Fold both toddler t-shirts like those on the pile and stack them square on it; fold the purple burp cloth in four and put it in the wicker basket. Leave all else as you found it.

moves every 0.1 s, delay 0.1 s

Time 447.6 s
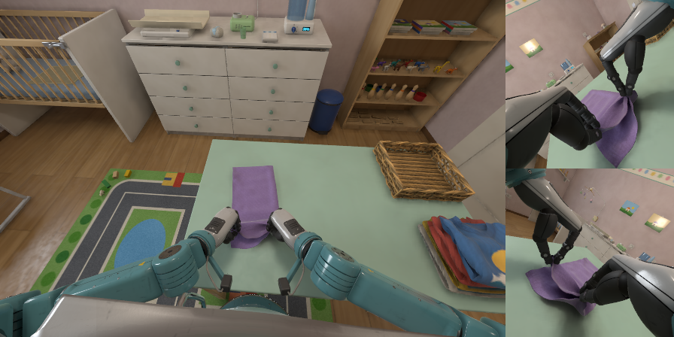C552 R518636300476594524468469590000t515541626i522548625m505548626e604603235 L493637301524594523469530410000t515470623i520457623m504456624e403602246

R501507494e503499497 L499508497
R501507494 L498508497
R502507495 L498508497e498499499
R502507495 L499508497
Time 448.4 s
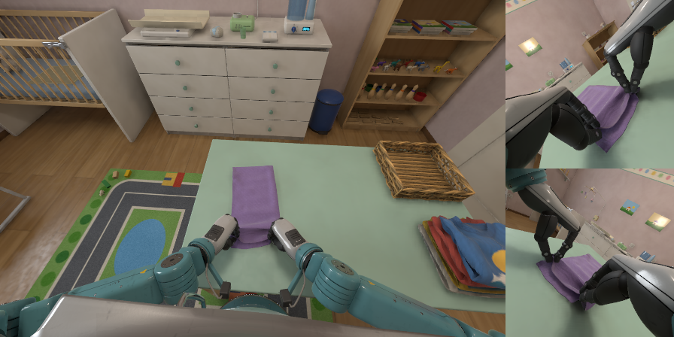C552 R519642296476594524468469590000t515541626i522548625m505548626e605602231 L492643299524594524469530410000t515470623i520457623m504456624e402602243

hold
R500500500
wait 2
Lt501497499i500499500m500498500
Lt501504501i501485504m499486502
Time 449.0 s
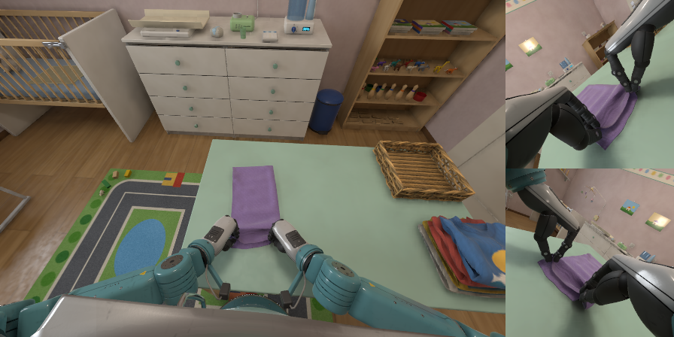C552 R519642295476594524468469590000t515541626i522548625m505548626e605602230 L492644299524594524469530410000t515470623i520457623m504456624e402602243

L500499499499500501500t500512501i501468504m499475502
L500499499499500502500t500515501i500469502m500473501
L500499498499500502500m500483499
L500499498499500502500i500490498m500488499
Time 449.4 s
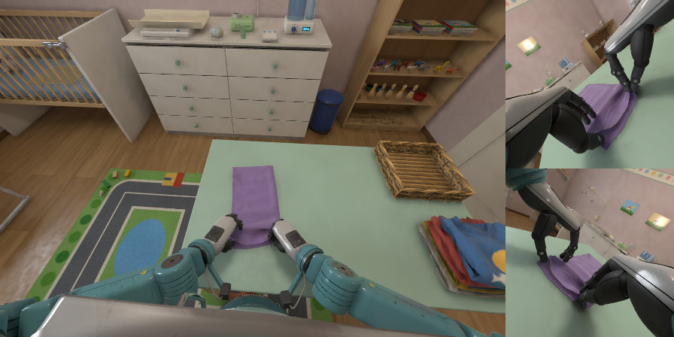C552 R519642295476594524468469590000t515541626i522548625m505548626e605602230 L491643298522595523468529410037t515481624i521427627m504430626e403602243

L500499498499500502500i500496499m500493500
L500499498499500502500
L500499498498500502500
hold
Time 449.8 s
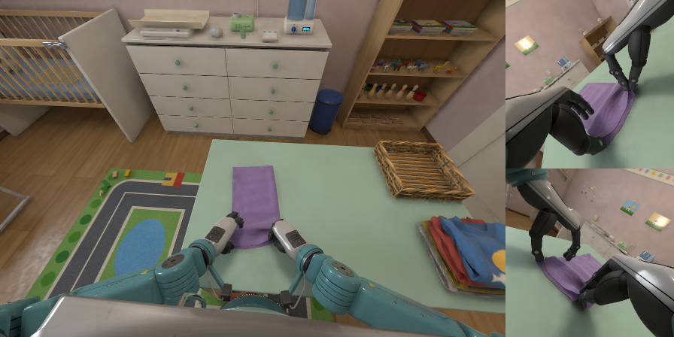C552 R519642295476594524468469590000t515541626i522548625m505548626e605602230 L491643297519596521468526409048t515485624i521422625m504422625e403602243

L500500498499501502500
L500499498499501502500
L500499498498500502500
L500499498
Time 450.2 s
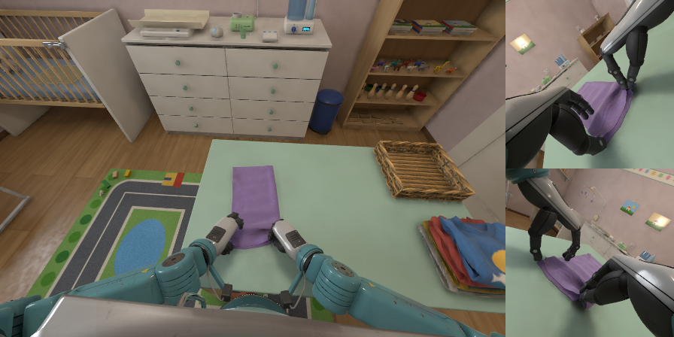C552 R519642295476594524468469590000t515541626i522548625m505548626e605602231 L491643297517597519466524409048t515485624i521421625m504421626e404602244

L500499498499500502500
hold
L500500499499500501500
hold
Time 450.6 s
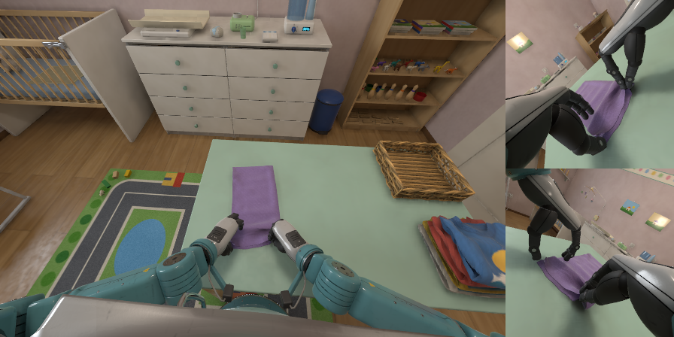C552 R519642295476594524468469590000t515541626i522548625m505548626e605602230 L491642296514597517466521409048t515485624i521421625m504421626e404603245

hold
hold
L501500500499500501500t500498500i500501500m500501500
L502501500499499501500t500493500i500504500m500502500
L503502500499498501500t500497500i500502500m500503500
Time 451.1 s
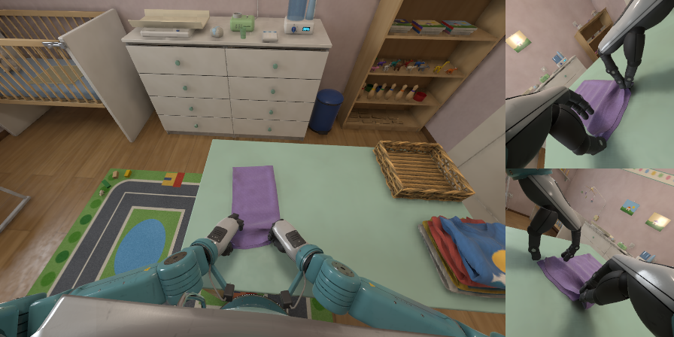C552 R519642295476594524468469590000t515541626i522548625m505548626e605602230 L491642296513598516466520408047t515484624i521422625m504422625e405603245

L503503500498497501500t500495500i500503500
L504503500498497501500t500501500i500501500m500502500
L504502500498497502500
L504502500
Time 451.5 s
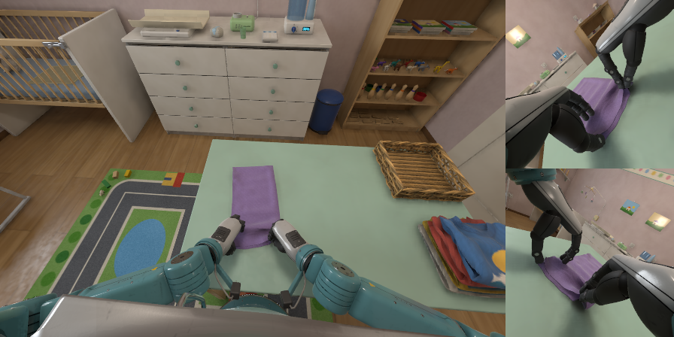C552 R519642295476594524468469590000t515541626i522548625m505548626e605602230 L493644295511598514469517406040t515480624i521425625m504425625e408605245

L502502500499498501500
L501501500
hold
hold
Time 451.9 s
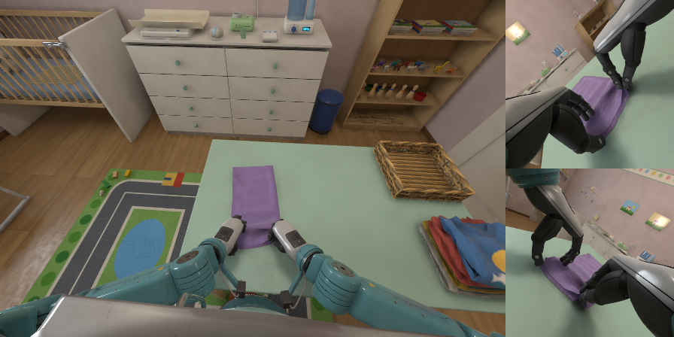C552 R519642295476594524468469590000t515541626i522548625m505548626e605602230 L493644295510599513471515405041t515482624i521425625m504425625e411606245

L501500502
L501500504499500500500
L502500506498500501500
L502500507498500501500
L502501507498501501500
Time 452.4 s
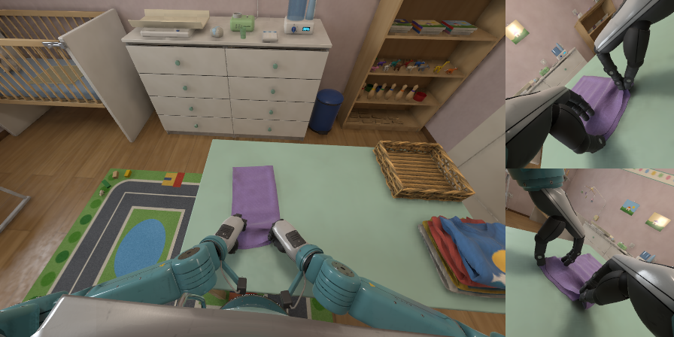C552 R519642295476594524468469590000t515541626i522548625m505548626e605602230 L494644297509599512471514405041t515482624i521425625m504425625e412607246

L502502506497501501500
L501502504497500501500
L501501502497500501500e502499507
L500502500496500501500e501499507
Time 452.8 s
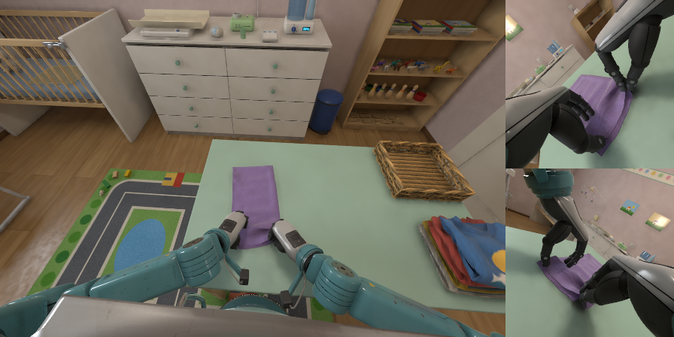C552 R519642295476594524468469590000t515541626i522548625m505548626e605602230 L495645299508599508470510405041t515482624i521425625m504425625e414607249

L500502500497500501500
L500502501497500501500
L500503501
L500502501498500500500
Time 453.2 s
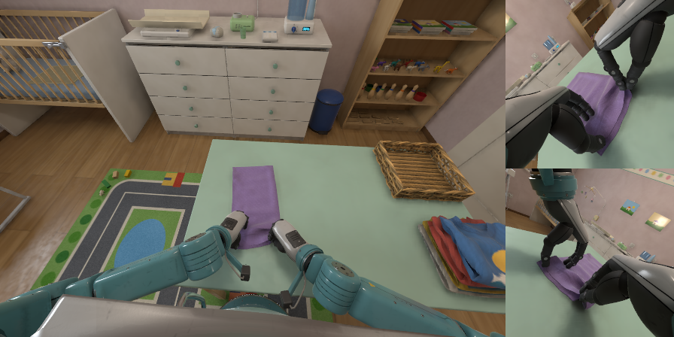C552 R519642295476594524468469590000t515541626i522548625m505548626e605602230 L495646299506600503470505405041t515482624i521425625m504425625e415607252

L500502500
hold
hold
L501501500t500495500i500505500m500505500
L501501501
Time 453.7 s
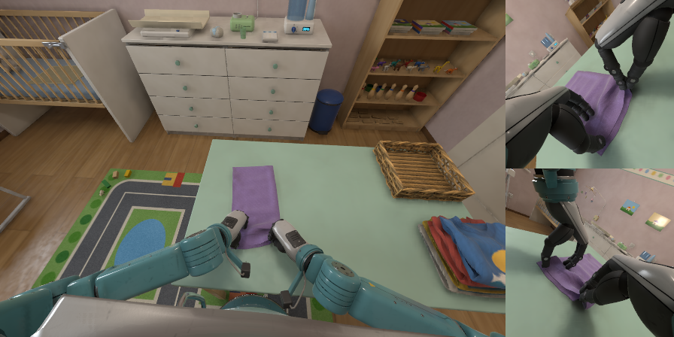C552 R519642295476594524468469590000t515541626i522548625m505548626e605602231 L495646299506600501470503405042t515482624i521425625m504425625e415607252

L501501502i500505500m500505500
Lt500496500i500505500m500505500
L500501502t500496500i500505500m500505500
L500501502t500496500i500505500m500505500
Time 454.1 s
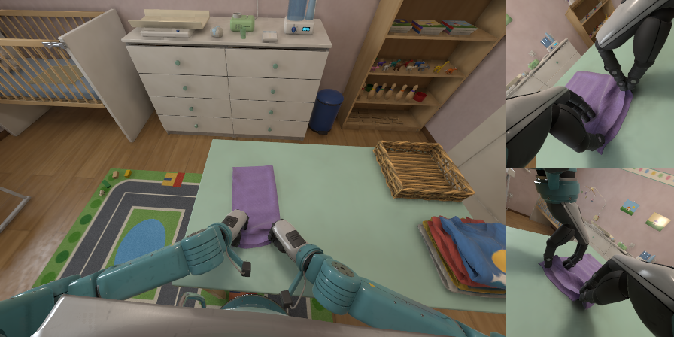C552 R519642295476594524468469590000t515541626i522548625m505548626e605602231 L495646300506600501470503405033t515479624i521431625m504430625e415607252

L501502502501500500500t500495500i500505500m500505500
L501502502t500495500i500505500m500505500
L500502502t500494500i500505500m500506500
L500502503t500494500i500506500m500506500
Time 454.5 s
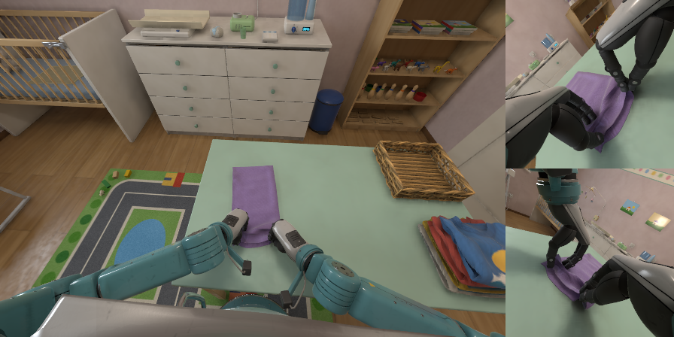C552 R519642295476594524468469590000t515541626i522548625m505548626e605602231 L495646301506600502470503405024t515476625i521437626m504436626e416607253

L500502503501500500500t500493500i500506500m500506500
L500502502t500493500i500506500m500506500
L500502502t500493499i500506499m500506499
Lt500492499i500507499m500506499
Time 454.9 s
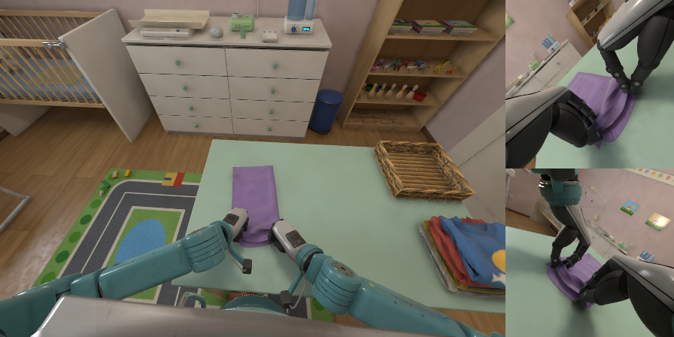C552 R519642295476594524468469590000t515541626i522548625m505548626e605602231 L496646302506600502470504405013t515471625i521443626m504443626e416607253

L500502502t500492499i500506499m500506499
L500502502501500500500i500505500m500505500
L500502502t500498499i500505499m500506500
Lt500496499m500503500
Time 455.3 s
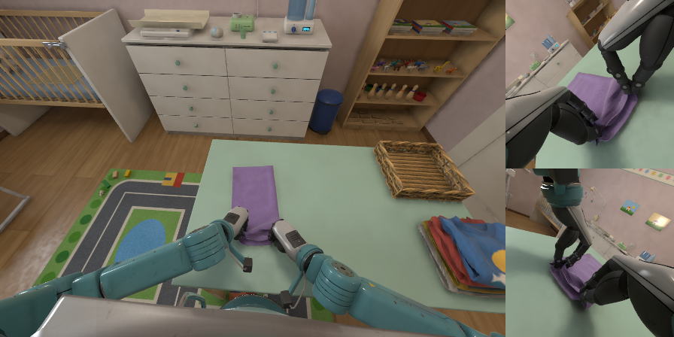C552 R519642295476594524468469590000t515541626i522548625m505548626e605602231 L496646303507600503470505405004t515467625i521448626m504448626e416607254

L500503501t501488497i499505498m501503498
Lt501480495i499508497m501504497
Lt502476492i499511495m501506496
Lt502477492i499512495
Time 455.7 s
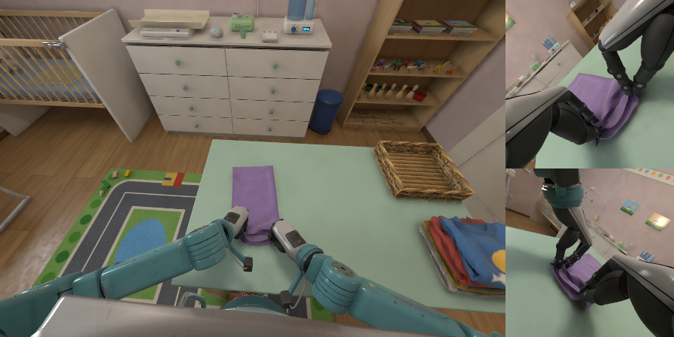C552 R519642295476594524468469590000t515541626i522548625m505548626e605602231 L496646303507600503470505405001t515466625i521450625m504450626e416607254

hold
hold
R500499500 L499501500
R500497501499500500500 L499500500500500500500
R500494502 L499497500
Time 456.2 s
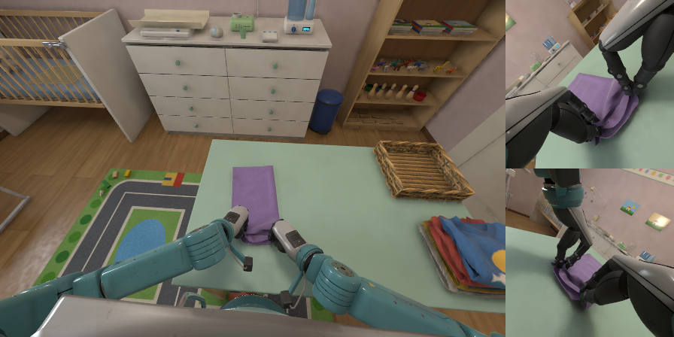C552 R519642295476594524468469590000t515541626i522548625m505548626e605602231 L496646303507600503470505405000t516465625i522450625m505450626e416607254

R500492502498499499500 L499495501501500499500
R500491502 L500493502t501478492
R500490504498500499500 L500492502501500499500
R500490505498500499500 L500491503500500499500
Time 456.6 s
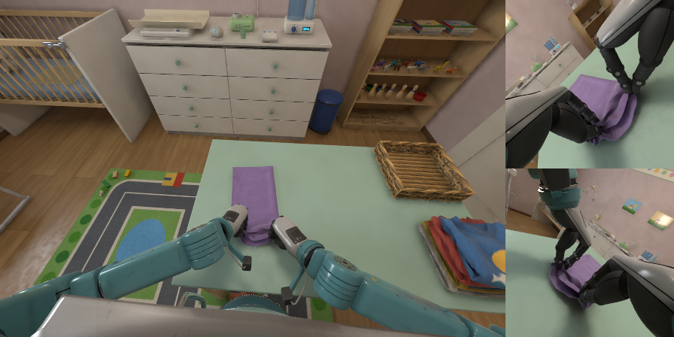C552 R519639296477595521467472590000t515541626i522548625m505548626e606602233 L496644304508600504470506405000t516465625i522450626m505450625e416607254

R500490504498500499500 L499491504500501499500
R500489505498500499500 L500492504500501499500
R500490505498500499500 L500492504499501498500
R500490506498499499500 L500491504
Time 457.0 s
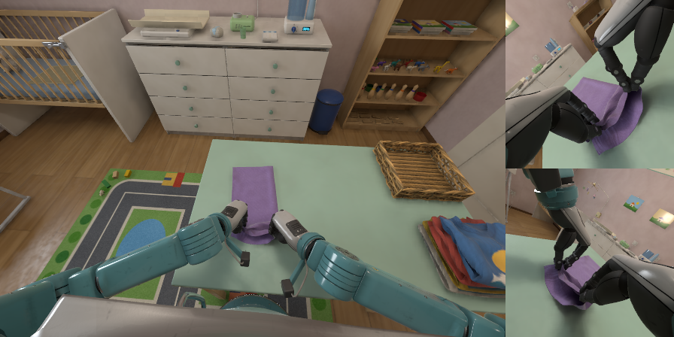C552 R519635298478596519467475591000t515541626i522548625m505548626e605601237 L496640305509599504469507405000t516465625i522450626m505450625e415606255

R500490506498499499500 L500491504500501499500
R500491506498500499500 L500493504500502499500
R500493505498500500500 L499494504
R500495504 L499495503
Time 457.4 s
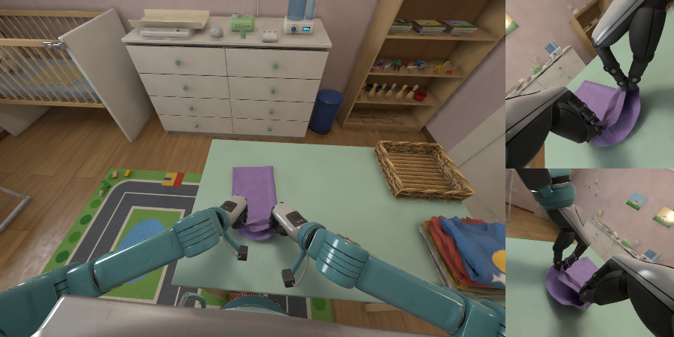C552 R519630300479597516466478591000t515541626i522548625m505548626e605601242 L496637307511599503468507406000t516465625i522450626m505450625e414605257

R500497503 L500497503
R500498502
L500500500
hold
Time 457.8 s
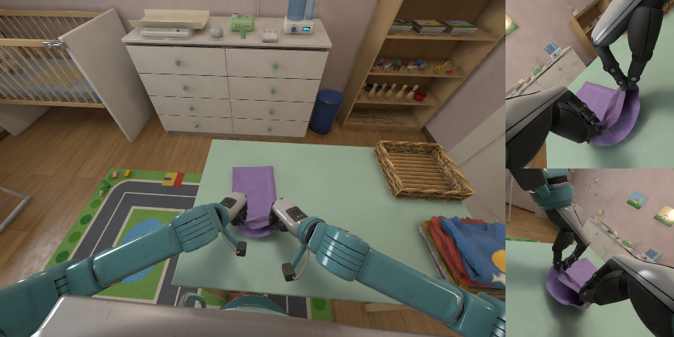C552 R519629301479597515466479591000t515541626i522548625m505548626e605600243 L496635308512599503467507406000t516465625i522450626m505450625e415605258

hold
hold
R500498502499500499500 L500499501e498497505
R500496504 L500497503499500500500e498497506
R499494507498500499500 L499495506498500500500
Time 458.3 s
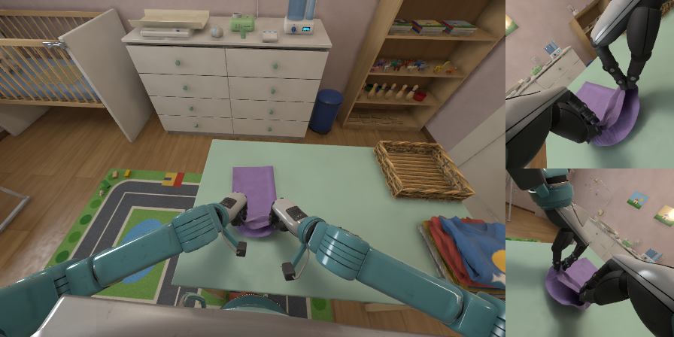C552 R519628302479597514466479592000t515541626i522548625m505548626e604600244 L496635308512599503467507406000t516465625i522450626m505450625e414604259

R500492509497500499500 L500493507
R499490512497499499500 L500493509498501500500
R499489513497499499500 L500493510497501500500
R499489514497500499500 L500493511
